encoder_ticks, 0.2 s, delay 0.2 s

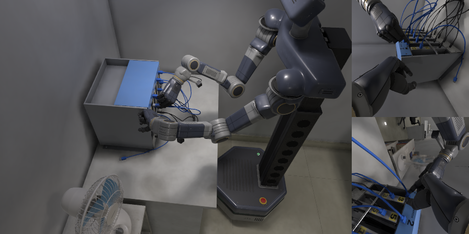R joints -41 43 18 85 11 -76 -84, 575 112 306, 71 4 -70, -5 100 1, 2, tips 15 35 124, 15 59 127, 7 44 65, -10 42 58, -21 41 52. L joints 7 49 24 77 38 -100 -117, 634 253 314, 72 -4 -69, 0 100 -5, 9, tips 15 -30 124, 15 -64 125, 7 -43 74, -10 -40 66, -22 -39 59. Torso joints 630. Base. Camera 391 948 1234, 8 -63 -77, -99 -11 -2
1578,2542,2256,3020,2171,1187,1088,2,15,35,124,15,59,127,7,44,65,-10,42,58,-21,41,52,2127,2607,2320,2922,2482,910,721,9,15,-30,124,15,-64,125,7,-43,74,-10,-40,66,-22,-39,59,630,0,0,2048

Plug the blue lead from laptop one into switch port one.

1596,2547,2255,3002,2205,1198,1039,0,15,43,122,16,51,124,6,44,64,-10,42,58,-21,41,52,2128,2608,2320,2921,2482,910,721,9,16,-30,124,15,-64,125,7,-44,74,-10,-40,66,-21,-39,59,630,0,0,2048
